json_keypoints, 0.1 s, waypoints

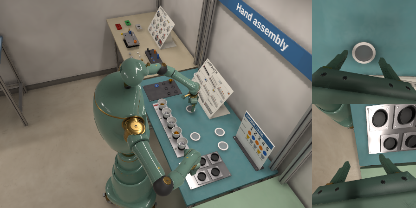R 330 -357 155, -1 0 -100, 96 30 -1, 85. L 536 278 45, 0 -1 -100, 3 100 -1, 91. Base. Camera -2 -1026 1547, 13 67 -73, 99 -17 2
{"right": {"points": [330.9, -357.5, 274.5, 279.7, -373.0, 155.0, 379.9, -342.0, 154.0]}, "left": {"points": [536.0, 278.8, 164.7, 537.3, 333.5, 44.4, 534.3, 222.8, 45.0]}, "base": [0.0, 0.0, 0.000]}

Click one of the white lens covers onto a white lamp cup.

{"right": {"points": [330.5, -358.2, 274.5, 279.4, -372.4, 154.7, 379.9, -342.5, 154.2]}, "left": {"points": [534.6, 277.8, 164.3, 536.8, 333.5, 44.5, 534.2, 222.9, 44.0]}, "base": [0.0, -0.5, -0.001]}
